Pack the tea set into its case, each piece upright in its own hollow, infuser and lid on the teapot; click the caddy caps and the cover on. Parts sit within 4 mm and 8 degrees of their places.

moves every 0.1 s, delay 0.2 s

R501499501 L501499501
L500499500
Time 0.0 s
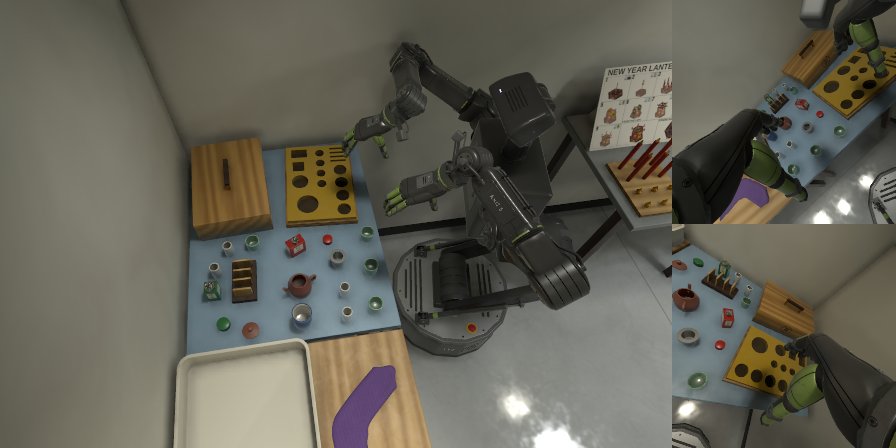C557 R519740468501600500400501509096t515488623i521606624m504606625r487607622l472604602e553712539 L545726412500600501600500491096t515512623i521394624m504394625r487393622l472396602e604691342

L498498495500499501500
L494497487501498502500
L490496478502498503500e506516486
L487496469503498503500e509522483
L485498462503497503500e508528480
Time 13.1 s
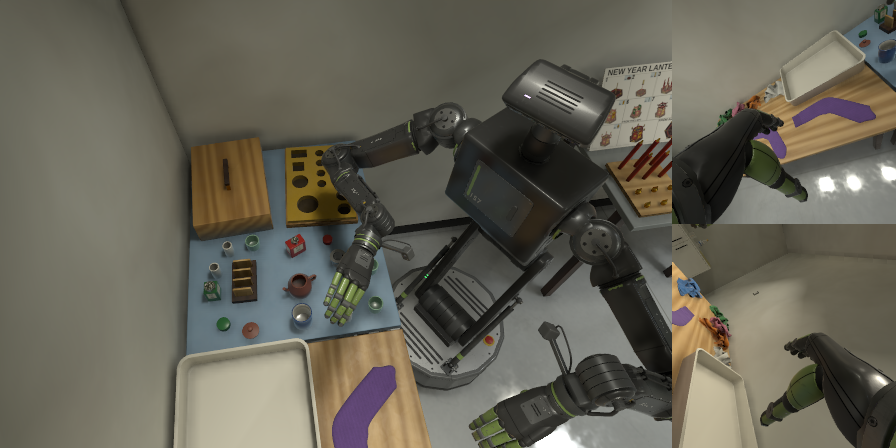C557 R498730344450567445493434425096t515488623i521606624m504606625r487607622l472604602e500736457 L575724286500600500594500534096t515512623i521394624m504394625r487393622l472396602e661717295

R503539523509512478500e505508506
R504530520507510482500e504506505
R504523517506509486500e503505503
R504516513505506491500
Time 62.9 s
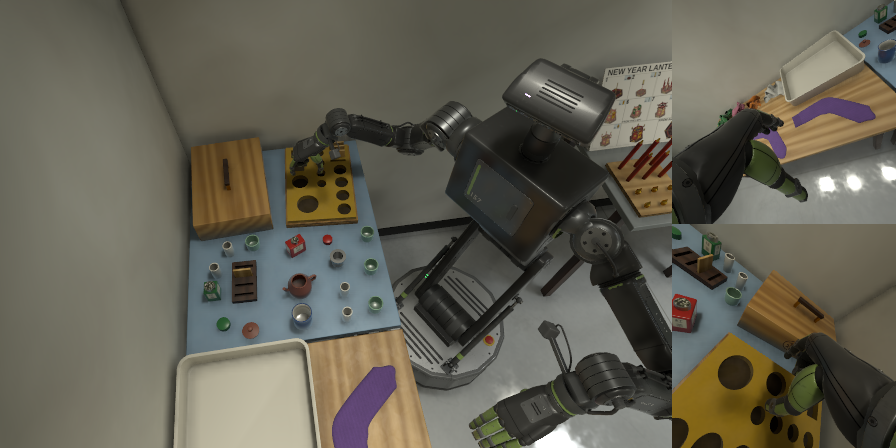C557 R471775477500600500400500491048t515504625i515590625m506543574r490541566l478539559e559763504 L575724287500600500594500534096t515512623i521394624m504394625r487393622l472396602e661717295

R467498447499499500500
R467499447
R467499447500499501500
R466499446500499501500
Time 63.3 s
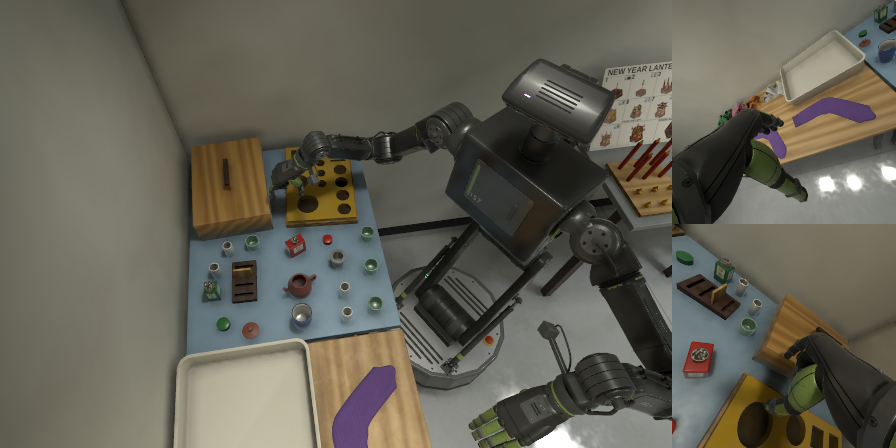C557 R457775454501600500401501490048t515504625i515590625m506543574r490541566l478539559e539763494 L575724286500600500594500534096t515512623i521394624m504394625r487393622l472396602e661717295

R467501446
R467502446499499500500
R467505446
R468509448499499501500
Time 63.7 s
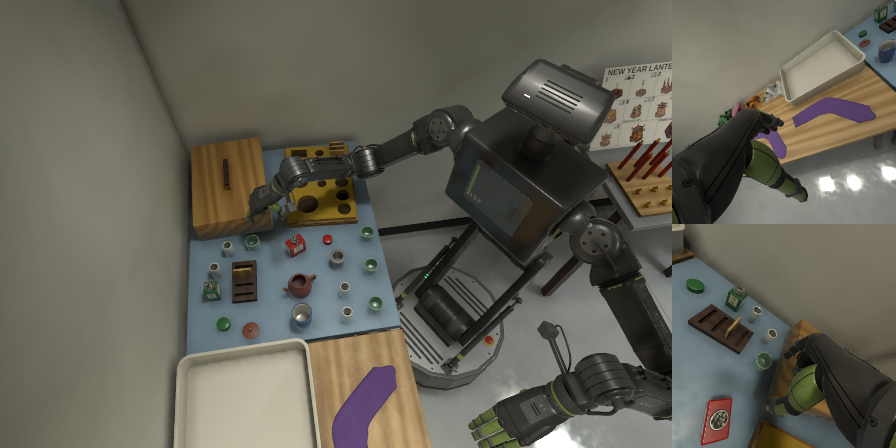C557 R442775431501600501401501489048t515504625i515590625m506543574r490541566l478539559e523760477 L575724286500600500594500534096t515512623i521394624m504394625r487393622l472396602e661717295

R472514452
R476518459
R483522470
R490524480
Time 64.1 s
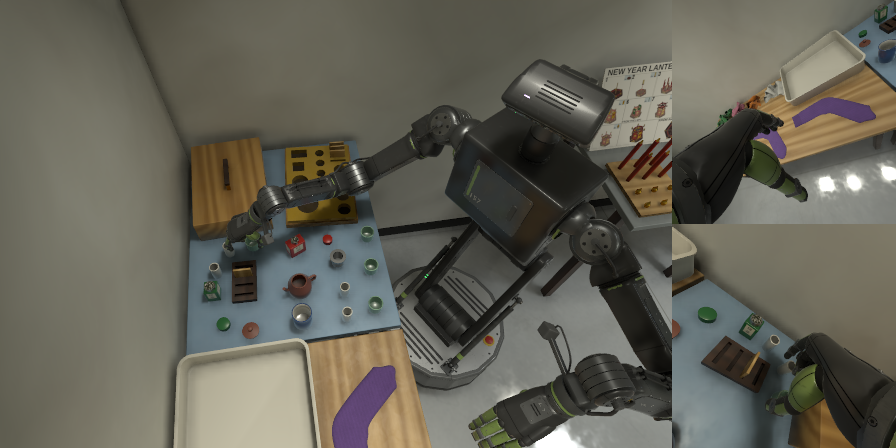C557 R429780409501600501401501488048t515504625i515590626m506543574r490541566l478539559e512754457 L575724286500600500594500534096t515512623i521394624m504394625r487393622l472396602e661717295

R496520490
R499514497
R500507500
hold
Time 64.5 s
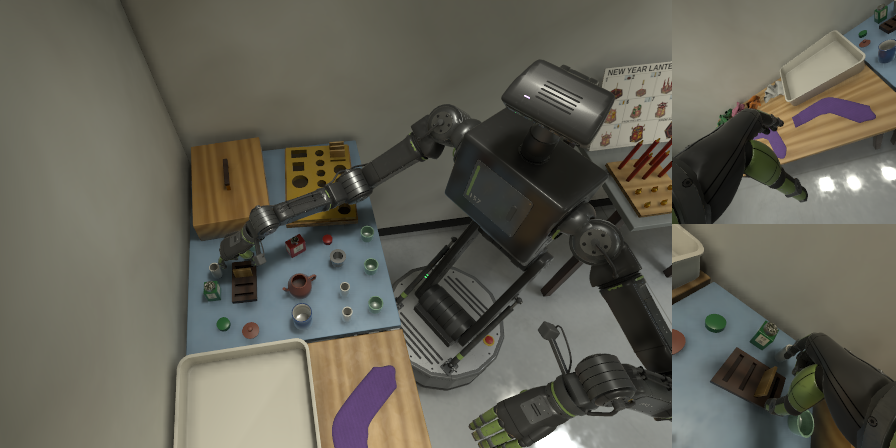C557 R424788402500600501401500488048t515504625i515590625m506543574r490541566l478539559e511751448 L575724286500600500594500534096t515512623i521394624m504394625r487393622l472396602e661717295

hold
hold
R501499501
hold
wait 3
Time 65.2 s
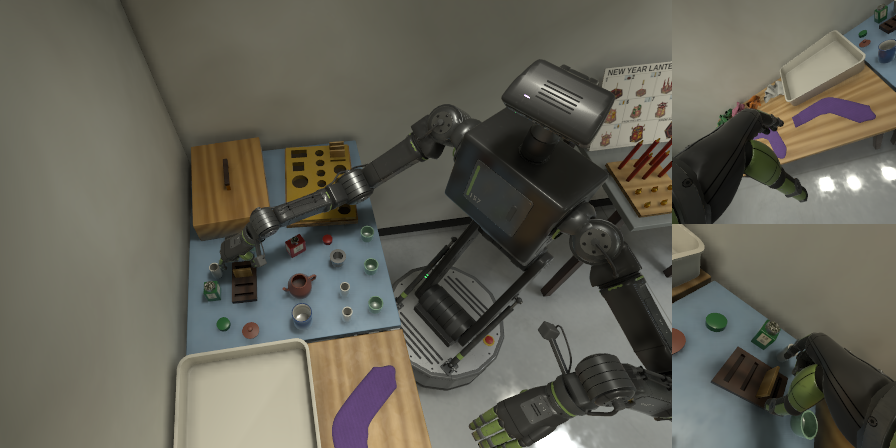C557 R424790401500600500401500488048t515504625i515590626m506543574r490541566l478539559e511752447 L575724286500600500594500534096t515512623i521394624m504394625r487393622l472396602e661717295

R501499502
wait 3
R501503501500499500500
R501507501
R501511501500499500500
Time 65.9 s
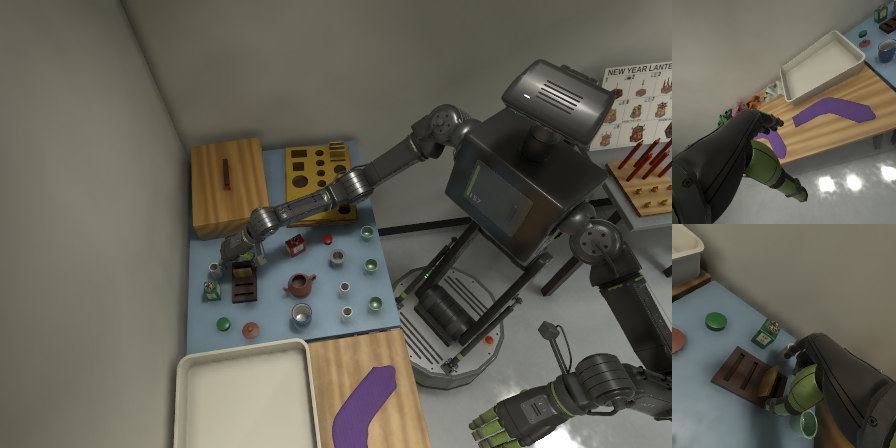C557 R424790402500600500401500488048t515504625i515590626m506543574r490541566l478539559e511752448 L575724286500600500594500534096t515512623i521394624m504394625r487393622l472396602e661717295

R501512501
R502510501
R501506500
hold
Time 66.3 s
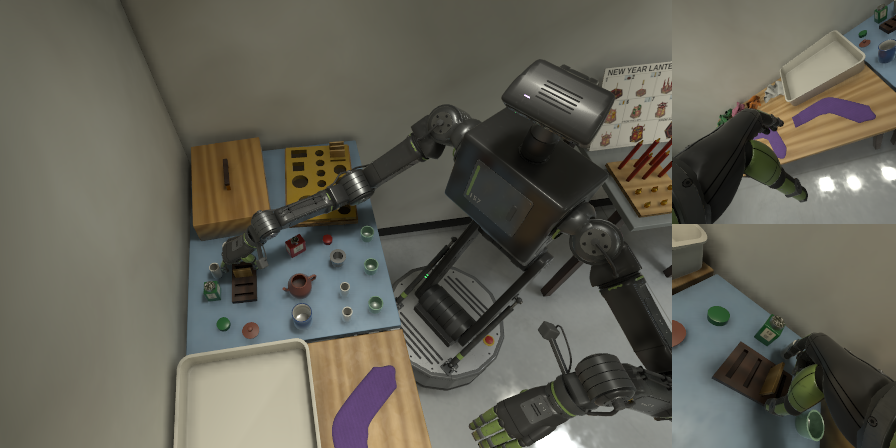C557 R425795402500600500401500487048t515504625i515590626m506543574r490541566l478539559e512753448 L575724286500600500594500534096t515512623i521394624m504394625r487393622l472396602e661717295

hold
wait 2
Rt500504500i500495500
Rt500510500i500489500
Rt500510500i500489500
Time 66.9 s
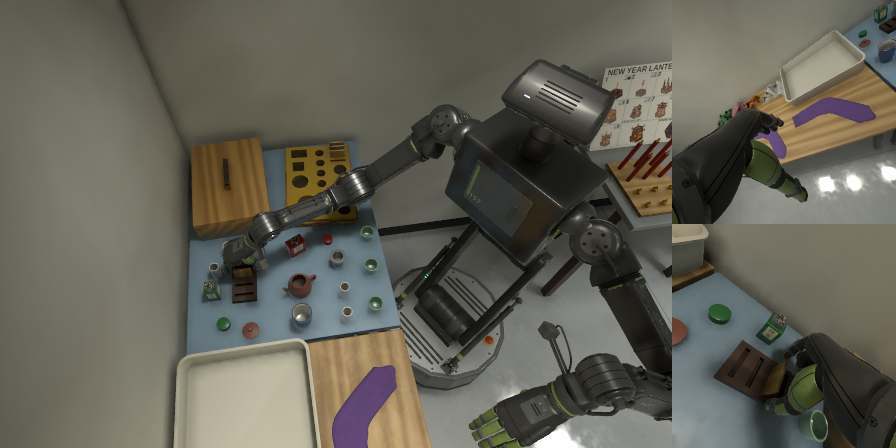C557 R425796401500600500401500487048t515504625i515590626m506543574r490541566l478539559e512753448 L575724286500600500594500534096t515512623i521394624m504394625r487393622l472396602e661717295

Rt500509500i500496500
Rt500502500i500496500
Rt501503499i501492499
Rt502516497i503478496m500500497r500500498l501500498
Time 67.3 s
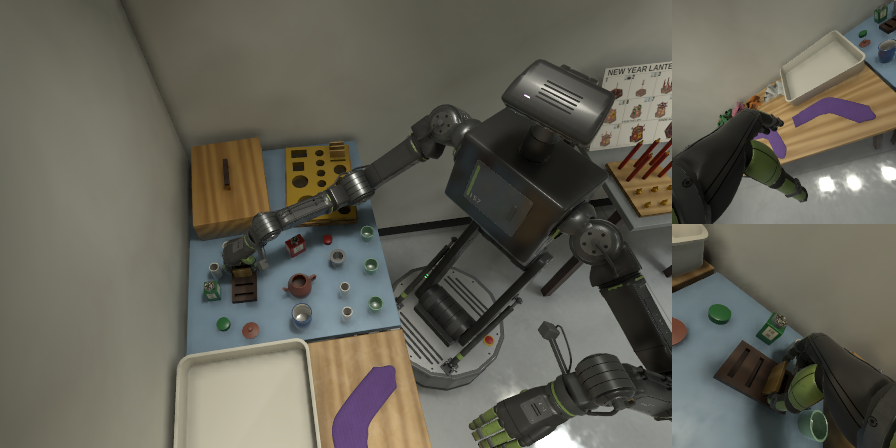C557 R425796401500600500401500487034t515513625i514580626m506543574r490541566l478539559e512753448 L575724286500600500594500534096t515512623i521394624m504394625r487393622l472396602e661717295

Rt502531493i504468491r500500497
R501498501t502535491i504468490m500500497l501500497
R501493501t502535491i504467490m500500497r500500497
R501486502t502530493i504471492m500500497r500500497l501500498
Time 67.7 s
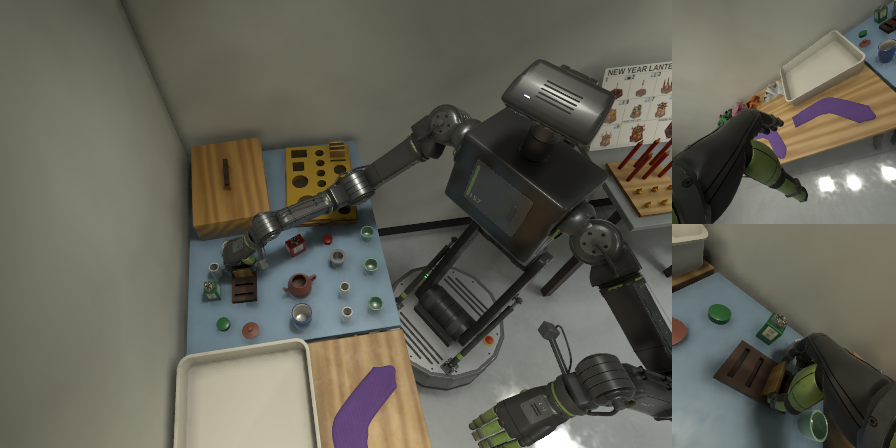C557 R425796402500600500401500487032t515513624i515576625m506544572r490541564l479539558e512753448 L575724286500600500594500534096t515512623i521394624m504394625r487393622l472396602e661717295

R503473506t502525495i503475494m500500497l500500498
R507463512t501519497i501481496m500500497r500500497l500500498
R516461526t501514499i500486498m500500497l500500498
R525464539500500500500t501510499i500489499m500500497r500501497l500501498
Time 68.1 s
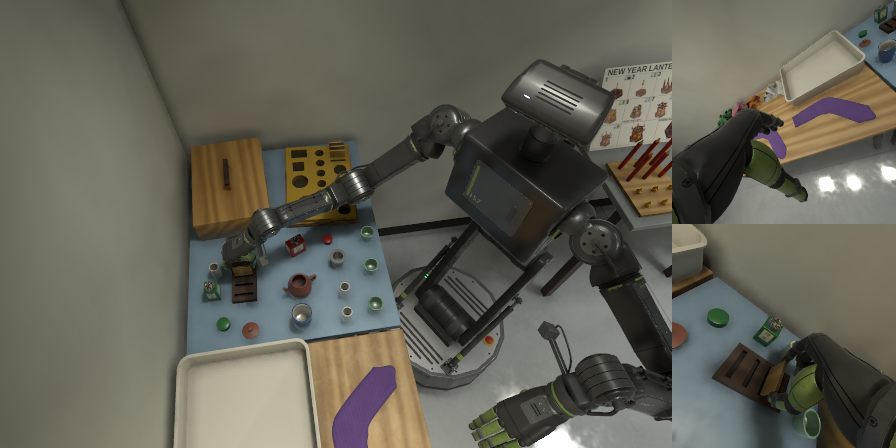C557 R425790402500600500401500487031t515514624i516576625m506544568r490540561l479540555e512753449 L575724286500600500594500534096t515512623i521394624m504394625r487393622l472396602e661717295

R532472549t501508499i501492499m500500497l500501498
R534479552500501499500t501508499i501493499m500501498
R535485554500501499500t500512499i501489499r500501499l500501499
R535490554500501499500t501518498i502483497
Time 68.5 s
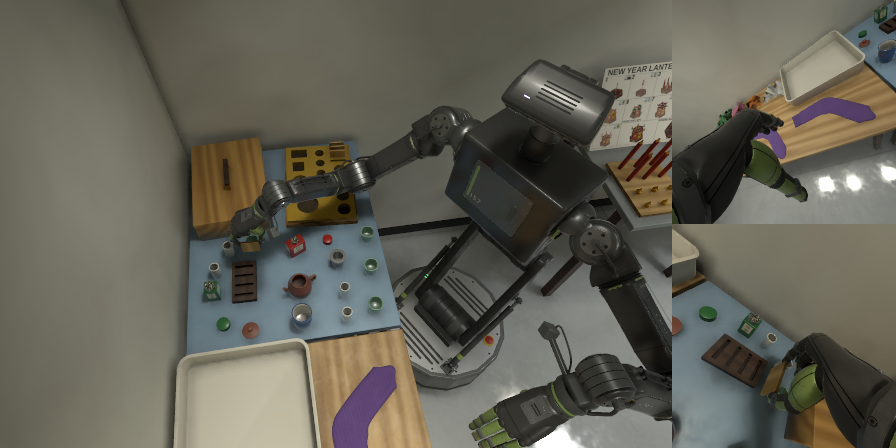C557 R434775417499600500401499487033t515513624i515577625m506544565r490541558l478540552e515756463 L575724286500600500594500534096t515512623i521394624m504394625r487393622l472396602e661717295

R536493554t502524496i503477495r500501499
R536494554500501499500r500501499
R537496555t501521497i502479496m500500499
R537497555t501519497i502480496
